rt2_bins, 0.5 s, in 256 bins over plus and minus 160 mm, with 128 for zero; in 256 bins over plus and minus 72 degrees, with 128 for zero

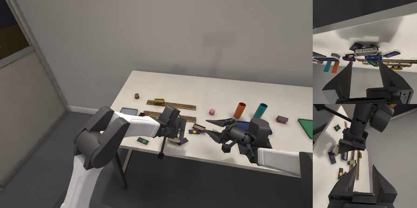R 526 -67 192, 50 84 -19, 42 -4 91, 44. L 538 68 62, 69 -23 -69, 15 97 -18, 75. Camera 35 23 714, 72 20 -66, 27 -96 0

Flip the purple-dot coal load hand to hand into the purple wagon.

0 128 128 128 128 128 128 106 126 128 111 126 128 128 1
